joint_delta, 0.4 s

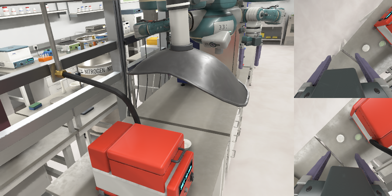R joints -19 85 27 131 92 -99 39, 225 -320 481, 0 0 -100, 0 -100 0, 80. L joints 91 6 -82 79 89 -98 73, 349 -3 497, 0 0 -100, 0 -100 0, 80. Torso joints 989. Camera 1183 -754 826, -88 24 -42, 30 95 -8

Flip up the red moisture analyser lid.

R510501496499505496501500 L502500501499502498500500 T461
